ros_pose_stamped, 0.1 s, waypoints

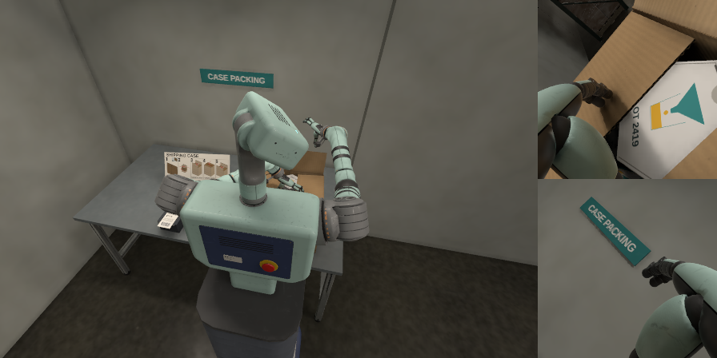R 700 -101 511, 45 37 -81, 64 51 58, 81, tips 13 -31 89, 18 110 89, 3 111 91. L 468 -34 298, 0 -1 -100, 0 100 -1, 81, tips 13 31 89, 18 -110 90, 4 -112 91. Base. Camera -441 -128 1157, 75 16 -64, 20 -98 0
right_pose: {position: {x: 0.7000, y: -0.1011, z: 0.5111}, orientation: {x: 0.413, y: 0.858, z: 0.277, w: 0.129}}
right_gripper: {position: 0.0806}
right_thumb: {thumb_x: 0.0128, thumb_y: -0.0314, thumb_z: 0.0892}
right_index: {index_x: 0.0177, index_y: 0.1101, index_z: 0.0895}
right_middle: {middle_x: 0.0035, middle_y: 0.1111, middle_z: 0.0908}
left_pose: {position: {x: 0.4682, y: -0.0340, z: 0.2984}, orientation: {x: -0.002, y: 1.000, z: -0.007, w: 0.000}}
left_gripper: {position: 0.0806}
left_thumb: {thumb_x: 0.0131, thumb_y: 0.0312, thumb_z: 0.0890}
left_index: {index_x: 0.0179, index_y: -0.1102, index_z: 0.0897}
left_middle: {middle_x: 0.0036, middle_y: -0.1115, middle_z: 0.0906}
base: {forward: 0.0000, left: 0.0000, turn_left: 0.000}

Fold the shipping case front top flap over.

right_pose: {position: {x: 0.7242, y: -0.1058, z: 0.4823}, orientation: {x: 0.440, y: 0.844, z: 0.273, w: 0.142}}
right_thumb: {thumb_x: 0.0123, thumb_y: -0.0316, thumb_z: 0.0885}
right_index: {index_x: 0.0179, index_y: 0.1103, index_z: 0.0893}
right_middle: {middle_x: 0.0034, middle_y: 0.1103, middle_z: 0.0912}
left_pose: {position: {x: 0.4681, y: -0.0341, z: 0.2945}, orientation: {x: -0.004, y: 1.000, z: -0.003, w: -0.003}}
left_thumb: {thumb_x: 0.0151, thumb_y: 0.0304, thumb_z: 0.0895}
left_index: {index_x: 0.0179, index_y: -0.1100, index_z: 0.0890}
left_middle: {middle_x: 0.0026, middle_y: -0.1085, middle_z: 0.0926}
base: {forward: 0.0001, left: -0.0008, turn_left: 0.000}
